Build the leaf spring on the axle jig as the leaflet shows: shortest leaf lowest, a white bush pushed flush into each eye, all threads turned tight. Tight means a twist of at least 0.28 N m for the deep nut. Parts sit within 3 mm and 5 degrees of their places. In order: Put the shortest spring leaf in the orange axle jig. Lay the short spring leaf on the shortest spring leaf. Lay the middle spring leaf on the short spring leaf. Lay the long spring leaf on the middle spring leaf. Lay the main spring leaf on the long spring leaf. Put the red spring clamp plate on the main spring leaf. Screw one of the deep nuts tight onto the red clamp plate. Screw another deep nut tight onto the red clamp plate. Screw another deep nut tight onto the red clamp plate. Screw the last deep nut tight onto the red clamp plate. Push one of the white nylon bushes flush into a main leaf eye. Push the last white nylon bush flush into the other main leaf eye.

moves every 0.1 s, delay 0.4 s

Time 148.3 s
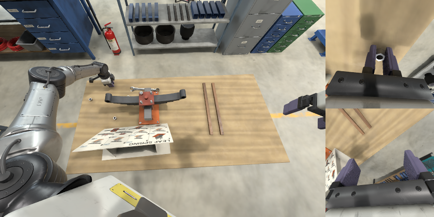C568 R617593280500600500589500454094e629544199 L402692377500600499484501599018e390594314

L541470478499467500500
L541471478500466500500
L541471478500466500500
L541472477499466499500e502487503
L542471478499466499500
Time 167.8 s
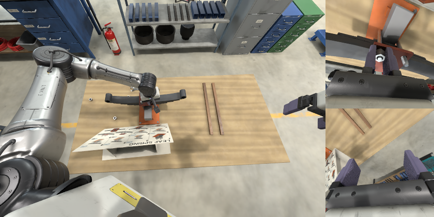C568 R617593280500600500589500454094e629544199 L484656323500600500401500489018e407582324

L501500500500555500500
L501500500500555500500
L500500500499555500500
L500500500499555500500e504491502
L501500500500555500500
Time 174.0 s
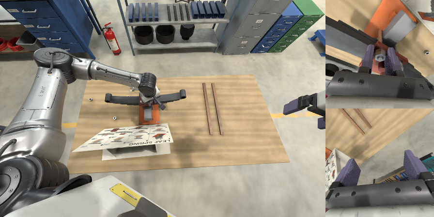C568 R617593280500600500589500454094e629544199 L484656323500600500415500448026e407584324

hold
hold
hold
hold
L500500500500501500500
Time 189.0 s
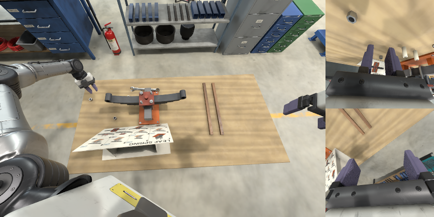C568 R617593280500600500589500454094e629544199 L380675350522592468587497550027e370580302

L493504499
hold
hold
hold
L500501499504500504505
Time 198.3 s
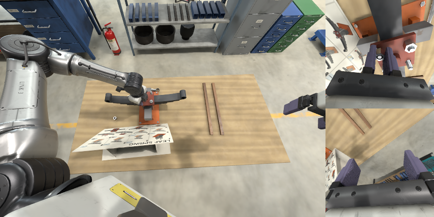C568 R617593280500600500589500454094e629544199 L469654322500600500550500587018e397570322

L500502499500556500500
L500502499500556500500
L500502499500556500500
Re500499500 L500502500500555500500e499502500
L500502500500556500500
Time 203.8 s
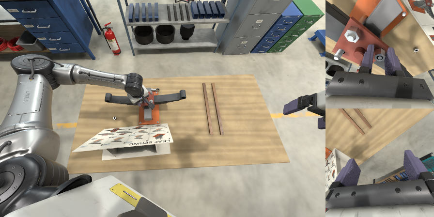C568 R617593280500600500589500454094e629544199 L469655322500600500419500441026e392585317

hold
L500500500500501500500
L500500500500518500500
L500500500500539500500
L500500500500551500500
L500500500500554500500e502491503
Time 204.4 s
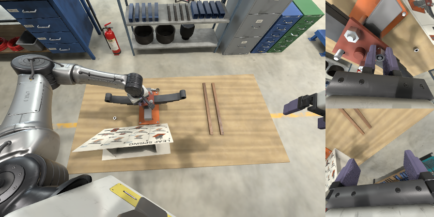C568 R617593280500600500589500454094e629544199 L469655322500600500419500442018e392585317

L500500500500555500500
L500500500500555500500
L500500500500555500500
L500500500500554500500
L500500500500554500500e503491503
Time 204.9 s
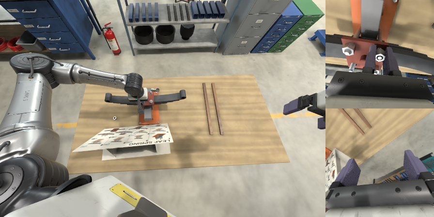C568 R617593280500600500589500454094e629544199 L469655322500600500400500504018e392583318

L500500500500555500500
L500500500500555500500
L500500500500554500500
L500500500500554500500
L500500500500555500500e505492503
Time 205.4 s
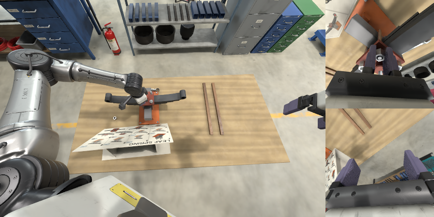C568 R617593280500600500589500454094e629544199 L469655322500600500459500591018e393579319

L500500500500555500500
L500500500500554500500
L500500500500554500500
L500500500500555500500
L500500500501555500500e503493502
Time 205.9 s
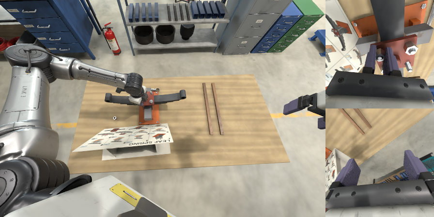C568 R617593280500600500589500454094e629544199 L469655322500600500546500589018e394576320

L500500500501555500500
L500500500500554500500
L500500500500554500500e504493502
L500500500500555500500
L500500500500555500500
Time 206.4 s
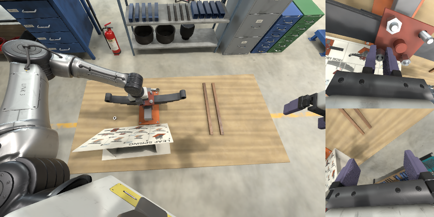C568 R617593280500600500589500454094e629544199 L469655322500600500600500509018e396574321

L500500500500554500500e504493502
L500500500500553500500
L500500500500537500500
L500499500500516500500
hold
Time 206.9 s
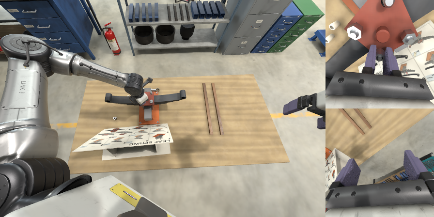C568 R617593280500600500589500454094e629544199 L469655322500600500562500421018e397571322

hold
hold
hold
hold
hold
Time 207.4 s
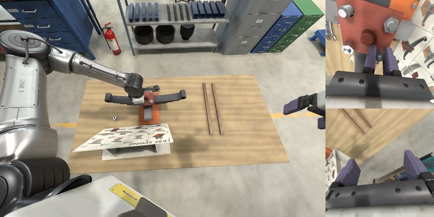C568 R617593280500600500589500454094e629544199 L469655322500600500513500401018e398569322

hold
L500498500500500500510
L500498500500500500508
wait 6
L500501500500491500500
L500501500500471500500
L500500500500454500500e498504499
L499500500500446500500
L500500500500445500500
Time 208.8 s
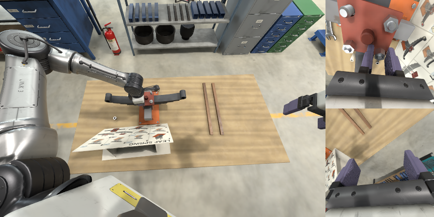C568 R617593280500600500589500454094e629544199 L470655322500600500513500401026e398568322

L500500500500445500500
L500500500500445500500e498504499
L500500500500445500500
L500500500500445500500
L500501500500445500500
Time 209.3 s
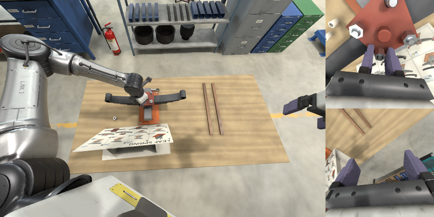C568 R617593280500600500589500454094e629544199 L470655322500600500579500439026e397571322

L500500500500445500500e499504499
L500500500500445500500
L500500500500445500500
L500500500500445500500
L500500500500445500500
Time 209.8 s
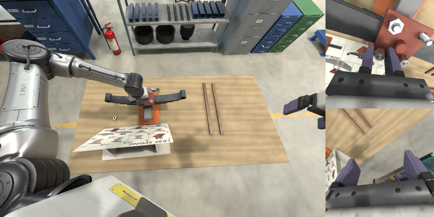C568 R617593280500600500589500454094e629544199 L469655322500600500594500534026e395575321

L500500500500445500500e499503499
L500500500500445500500
L500500500500445500500
L500501500500446500500
L500500500500446500500
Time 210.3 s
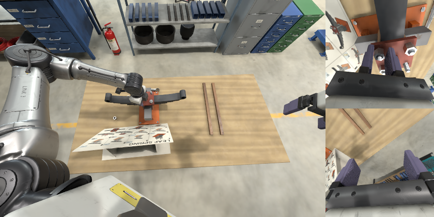C568 R617593280500600500589500454094e629544199 L470655322500600500521500598026e394578320

L500500500500445500500e498503499
L500500500500445499500
L500500500500445499500
L499500500500445500500
L500500500500445500500e499503499
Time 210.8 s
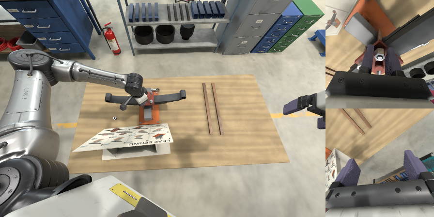C568 R617593280500600500589500454094e629544199 L470655322500600500429500571026e393581319

L500500500500445500500
L500500500500453500500
L500500500500474500500
L500500500500492500500
hold
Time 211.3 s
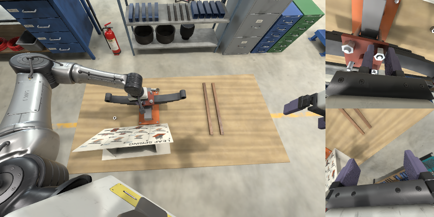C568 R617593280500600500589500454094e629543199 L469655322500600500403500477026e392583318

hold
hold
hold
hold
L500501500
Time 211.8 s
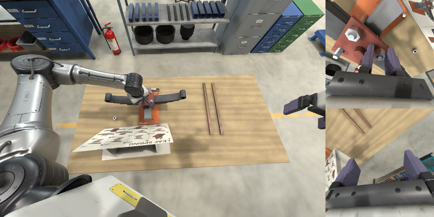C568 R617593280500600500589500454094e629544199 L469655322500600500421500438026e391585317

hold
hold
hold
L500500500500500500474
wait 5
L500500500500508500500
L500500500500529500500
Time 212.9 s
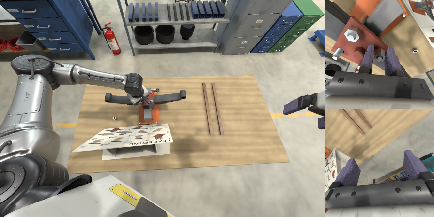C568 R617593280500600500589500454094e629544199 L469655322500600500421500439021e391585317

L500500500500547500500e501494502
L500500500500554500500
L500500500500555500500
L500500500500555500500e501493502
L500500500500555500500
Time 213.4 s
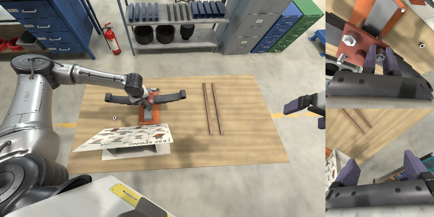C568 R617593280500600500589500454094e629544199 L469655322500600500404500472018e392584318

L500500500500555500500
L500500500500555500500e502494502
L500500500500555500500
L500500500500555500500
L500500500500555500500e502494502
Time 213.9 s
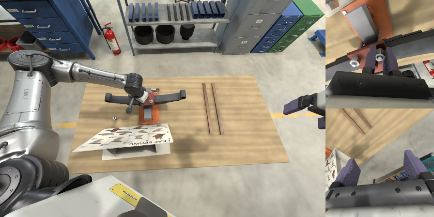C568 R617593280500600500589500454094e629543199 L470655322500600500419500558018e392581318

L500500500500555500500
L500500500500555500500
L499500500501555500500e503493502
L500500500501555500500
L500500500500555500500
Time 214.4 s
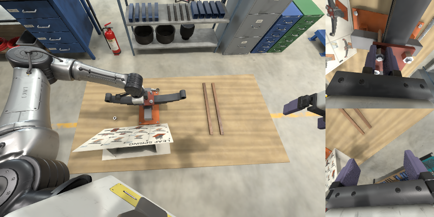C568 R617593280500600500589500454094e629544199 L470656322500600500506500600018e394579319

L500500500500555500500e502493502
L500500500501555500500
L500500501501555500500
L500500501500555500500e503493502
L500500501500555500500
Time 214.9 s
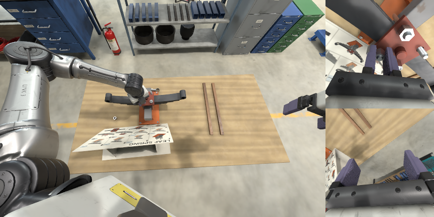C568 R617593280500600500589500454094e629544199 L470656322500600500588500548018e395576321

L500500501501555500500
L500500501501555500500e504493502
L500500501500555500500
L500500500500555500500
L500500500500547500500
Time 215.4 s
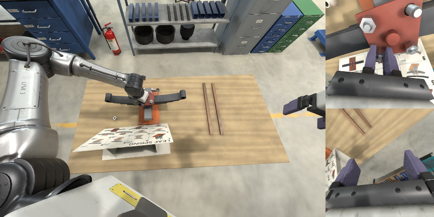C568 R617594280500600500589500454094e629544199 L469656322500600500587500451018e397572322

L500500500500526500500e503494502
hold
L500500500500501500500
hold
hold
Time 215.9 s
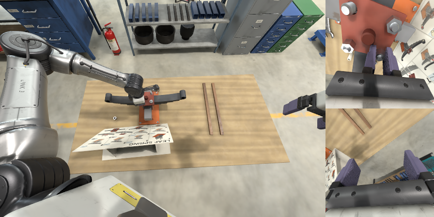C568 R617593280500600500589500454094e629544199 L469655322500600500513500401018e399568323

L500500500500500500510
L500500500500500500508
hold
hold
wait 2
L500500500500492500500
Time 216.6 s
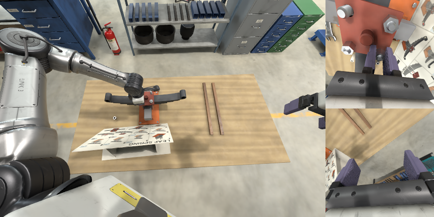C568 R617593280500600500589500454094e629543199 L469655322500600500512500401022e399567323

L500500500500471500500
L500500500500453500500
L500500500500446500500
L500500500500445500500
L500500500500445500500e496505498
L500500500500445500500
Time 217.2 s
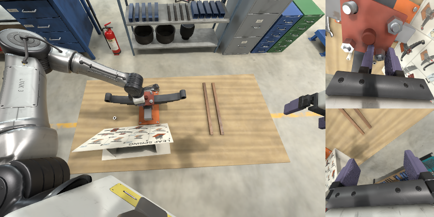C568 R617593280500600500589500454094e629543199 L469655322500600500530500405026e399568322

L501500501501445500500
L500501500500445500500e498505499
L500500499500445500500
L500499500500446500500
L500499500500446500500
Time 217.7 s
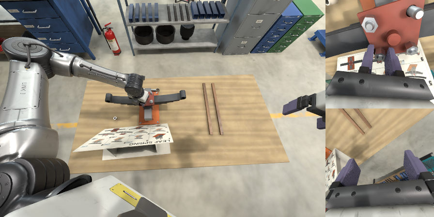C568 R617594280500600500589500454094e629544199 L469656322500600500596500474026e396573321

L500500500500445500500e497506498
L500500500500445500500
L500500500500445500500
L500501500500445500500e498504499
L500501500500445500500
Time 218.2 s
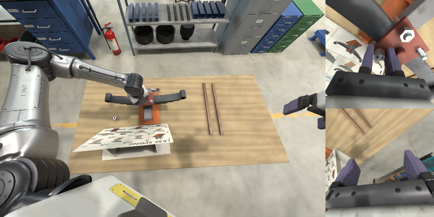C568 R617593280500600500589500454094e629544199 L470656322500600500574500567026e395576320

L500500500500445500500
L500500500500445500500
L500500500500445500500e498505498
L500500500500445500500
L500500500500445499500
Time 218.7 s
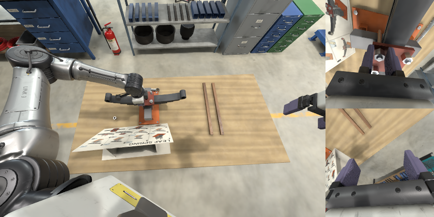C568 R617593280500600500589500454094e629544199 L470655323500600500483500598026e394578320

L500500500500445499500e498504498
L500500500500445500500
L500499500500446500500
L500500500500445500500
L499500500500453500500e499503499
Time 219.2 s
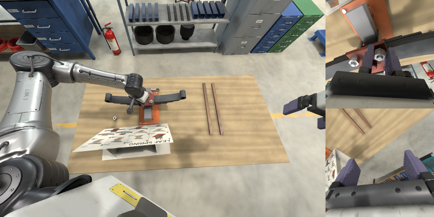C568 R617593280500600500589500454094e629544199 L470656323500600500407500538026e392583318

L500500500500474500500
L500500500
hold
L500500500500500500500
hold
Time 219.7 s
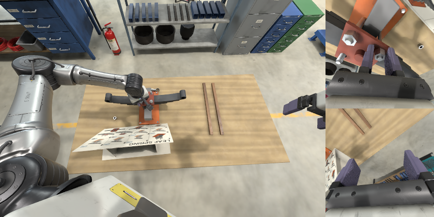C568 R617593280500600500589500454094e629544199 L469656322500600500416500445026e392585317

L500500500
L500500500500500500474
hold
hold
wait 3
L500500500500509500500
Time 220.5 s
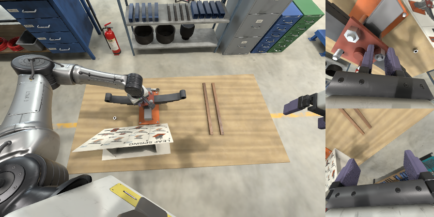C568 R617593280500600500589500454094e629544199 L469655322500600500420500440026e392585317

L500500500500529500500
L500500500500546500500
L500500500500553500500e502494502
L500500500500554500500
L500500500500555500500
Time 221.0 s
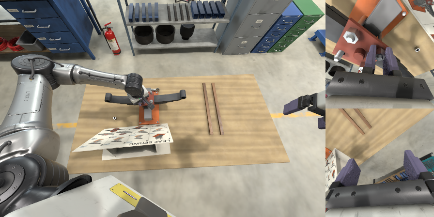C568 R617593280500600500589500454094e629544199 L469655322500600500415500448018e392585317

L500500500500555500500e503492503
L500500500500554500500
L500500500500554500500
L500500500500555500500
L500500500500555500500e502494502
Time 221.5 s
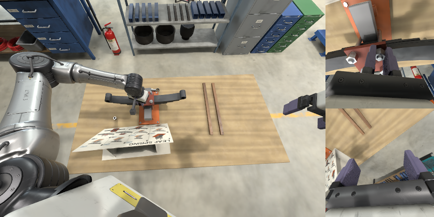C568 R617593280500600500589500454094e629544199 L469656322500600500409500541018e392583318

L500500500500555500500
L500500500500555500500
L500500500500554500500e502494502
L500500500500554500500
L500500500500554500500e504491503
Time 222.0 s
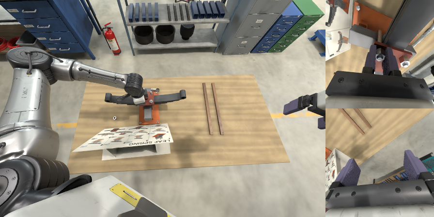C568 R617593280500600500589500454094e629544199 L469656322500600500486500599018e393579319

L500500500501555500500
L500500500501555500500
L500500500500555500500
L500500500500554500500e503493502
L500500500500554500500
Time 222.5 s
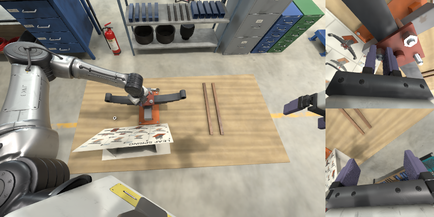C568 R617593280500600500589500454094e629544199 L469655322500600500575500566018e395576320

L500500500500555500500
L500500500500555500500e503493502
L500500500500554500500
L500500500500554500500
L500500500500555500500e504492502
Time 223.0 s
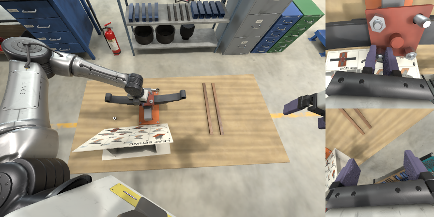C568 R617593280500600500589500454094e629544199 L469656322500600500596500472018e397573321

L500500500500546500500
L500500500500526500500
hold
hold
L500500500500500500510
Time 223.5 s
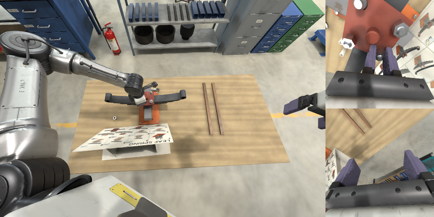C568 R617593280500600500589500454094e629544199 L469656322500600500529500404018e398569322

L500500500500500500508
hold
hold
L500500500500498500500
L500500500500482500500
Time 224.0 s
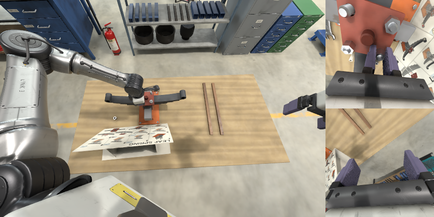C568 R617593280500600500589500454094e629544199 L469656322500600500515500401019e399569323

L500500500500461500500
L500500500500448500500e497504499
L500500500500445500500
L500500500500445500500
L500500500500445500500
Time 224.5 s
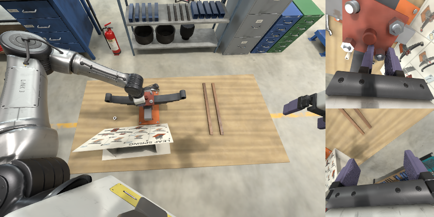C568 R617593280500600500589500454094e629544199 L469656322500600500533500406026e399569322

L500501500500445500500
L500500500500445500500e497506498
L500500500500445500500
L500500500500445500500e499503499
L500501500500445500500
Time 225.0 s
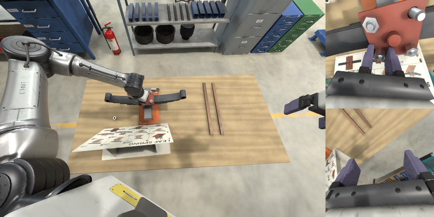C568 R617593280500600500589500454094e629543199 L470655322500600500597500477026e397572322

L500500500500445500500
L500500500500445500500
L500500500500445500500
L500500500500446500500e498503499
L500500500500446500500
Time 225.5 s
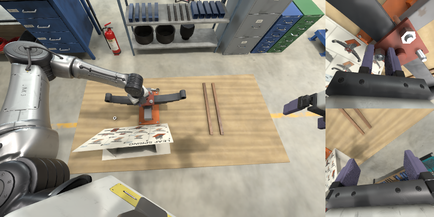C568 R617593280500600500589500454094e629544199 L470656322500600500564500577026e395576320

L500500500500445500500
L500500500500445500500
L500500500500445500500e498505498
L500500500500445500500
L500500500500445500500
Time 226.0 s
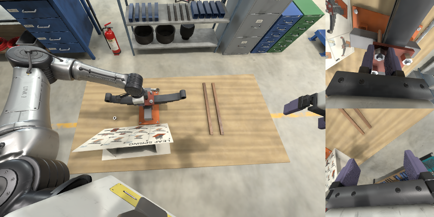C568 R617593280500600500589500454094e629544199 L470655322500600500479500598026e394578320

L500500500500445500500e498506498
L500500500500445499500
L500500500500445499500
L500500500500445500500e497505498
L500500500500447500500
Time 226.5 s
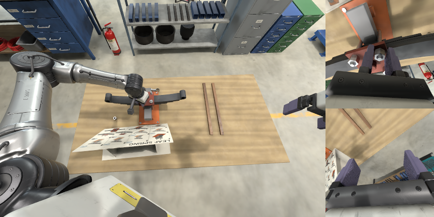C568 R617593280500600500589500454094e629544199 L470656322500600500403500525026e392583318

L500500500500464500500
L499500500500485500500
L500500500500497500500
hold
L500500500500500500474
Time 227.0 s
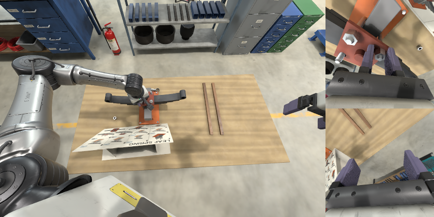C568 R617593280500600500589500454094e629544199 L470656322500600500419500442026e391585317

hold
hold
hold
hold
hold
L500500500500501500500
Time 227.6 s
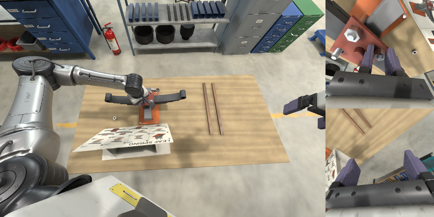C568 R617593280500600500589500454094e629544199 L469656322500600500423500437023e391586317

L500500500500517500500e502495502
L500500500500537500500
L500500500500548500500
L500500500500550500500
L500500500500550500500e504493503
L500500500500550500500
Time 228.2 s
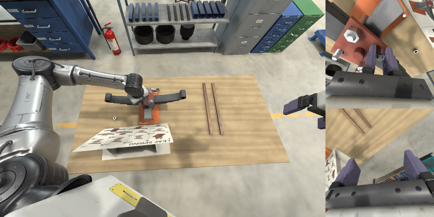C568 R617593280500600500589500454094e629544199 L469656322500600500413500451018e392584317

L500500500500550500500
L500500500500550500500
L500500500500551500500
L500500500500551500500e504492503
L499500500500550500500
